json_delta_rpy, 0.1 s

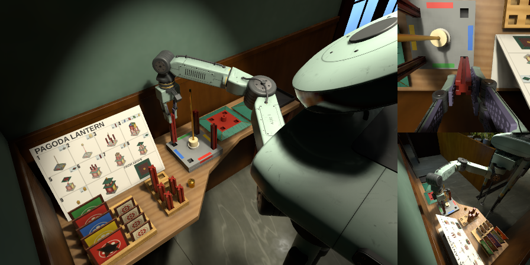R 807 -95 204, -1 0 -100, 13 99 0, 21. Base. Camera 56 422 889, 56 -50 -66, -69 -73 -4

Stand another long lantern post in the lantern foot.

{"arm": {"position": {"x": 0.3, "y": -0.1, "z": -0.6}, "grip": 0.09}}
